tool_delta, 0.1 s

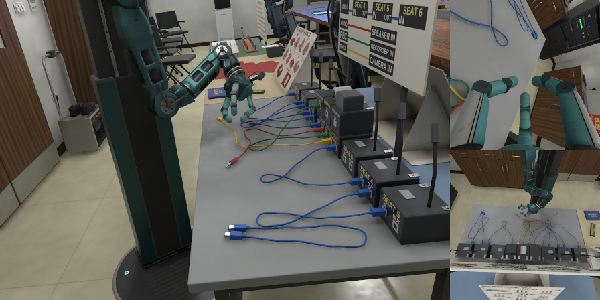R -5 367 1022, -16 54 -82, -90 -42 -10, 29, tips 0 -23 152, 20 11 152, -20 11 152. Base. Camera 508, -4 43 90, 99 10 0

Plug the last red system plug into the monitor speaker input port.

R486492510500500500501t500501500i500500500m500500500 B500500500
